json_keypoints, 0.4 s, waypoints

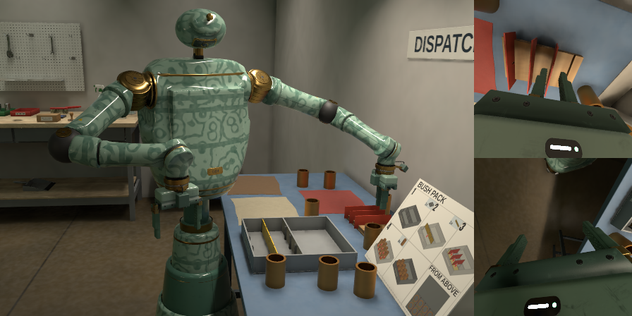R 352 -238 156, 0 0 -100, 0 100 0, 110. L 416 544 100, 0 -1 -100, 90 -43 0, 24. Base. Camera 1352 -695 634, -81 53 -24, 54 84 1
{"right": {"points": [351.4, -238.2, 275.9, 351.8, -303.3, 155.9, 351.8, -173.3, 155.8]}, "left": {"points": [416.8, 545.5, 220.5, 436.2, 534.7, 100.5, 396.2, 553.6, 100.4]}, "base": [0.0, 0.0, 0.000]}

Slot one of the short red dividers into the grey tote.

{"right": {"points": [351.7, -238.6, 275.7, 352.0, -303.6, 155.7, 352.0, -173.6, 155.6]}, "left": {"points": [421.9, 554.1, 164.7, 441.5, 544.3, 44.7, 401.6, 563.3, 44.7]}, "base": [0.1, 0.1, 0.000]}
